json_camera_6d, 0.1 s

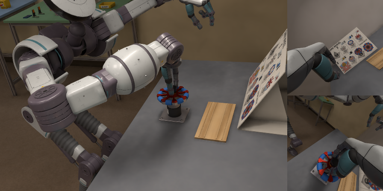R 117 -35 1368, 13 86 50, 19 -51 84, 41, tips 21 27 153, 34 89 155, 9 89 154. L 279 -325 1499, 43 83 36, -77 12 63, 22, tips 21 -29 153, 22 -87 155, 9 -55 92. Camera 815, -13 -85 -50
{"right": {"position": [0.117, -0.035, 1.368], "rotation": [-0.973, 0.020, 0.229, 0.187, -0.514, 0.837], "gripper": 0.041, "thumb": [0.021, 0.027, 0.153], "index": [0.034, 0.089, 0.155], "middle": [0.009, 0.089, 0.154]}, "left": {"position": [0.279, -0.325, 1.499], "rotation": [-0.476, 0.549, -0.688, -0.769, 0.121, 0.628], "gripper": 0.022, "thumb": [0.021, -0.029, 0.153], "index": [0.022, -0.087, 0.155], "middle": [0.009, -0.055, 0.092]}}

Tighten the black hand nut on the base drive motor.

{"right": {"position": [0.118, -0.036, 1.369], "rotation": [-0.962, 0.228, -0.150, -0.243, -0.462, 0.853], "gripper": 0.041, "thumb": [0.021, 0.027, 0.153], "index": [0.034, 0.089, 0.154], "middle": [0.009, 0.089, 0.154]}, "left": {"position": [0.279, -0.326, 1.499], "rotation": [-0.476, 0.548, -0.688, -0.768, 0.122, 0.628], "gripper": 0.022, "thumb": [0.021, -0.028, 0.153], "index": [0.022, -0.086, 0.154], "middle": [0.009, -0.055, 0.092]}}
